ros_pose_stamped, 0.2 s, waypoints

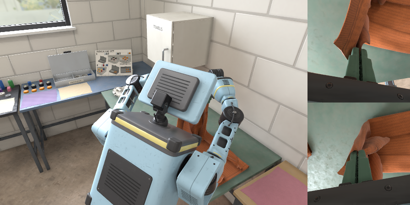R 646 1 278, 14 17 -98, -37 -90 -21, 2. L 469 84 280, 12 -3 -99, -39 -92 -2, 2. Base. Camera -432 -419 950, 66 54 -52, 62 -78 -1
right_pose: {position: {x: 0.6455, y: 0.0014, z: 0.2778}, orientation: {x: -0.974, y: 0.197, z: -0.052, w: 0.096}}
right_gripper: {position: 0.0019}
left_pose: {position: {x: 0.4695, y: 0.0836, z: 0.2799}, orientation: {x: 0.978, y: -0.200, z: 0.060, w: 0.003}}
left_gripper: {position: 0.0023}
base: {forward: 0.0000, left: 0.0000, turn_left: 0.000}

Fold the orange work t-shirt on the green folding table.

right_pose: {position: {x: 0.6362, y: -0.0207, z: 0.2999}, orientation: {x: -0.972, y: 0.198, z: -0.052, w: 0.115}}
right_gripper: {position: 0.0014}
left_pose: {position: {x: 0.4596, y: 0.0610, z: 0.3030}, orientation: {x: 0.978, y: -0.196, z: 0.064, w: -0.016}}
left_gripper: {position: 0.0006}
